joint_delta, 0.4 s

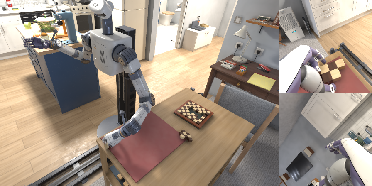R joints -15 39 34 138 -88 23 -130, 434 -286 463, 45 88 15, 80 -47 37, 96, tips 15 -12 123, 21 106 124, 4 106 125, -13 107 122, -28 104 102. L joints -14 24 36 104 70 -88 -27, 364 394 31, -11 -43 -90, -97 26 0, 37, tips 15 -11 124, 15 -83 126, 6 -44 74, -10 -40 66, -22 -39 59. Torso joints 697. Base. Camera 720 955 883, -59 -55 -60, -71 71 5

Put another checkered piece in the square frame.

L500500500500500500500489t500492500i500511500m500500501r500500501l500500500 B500500500
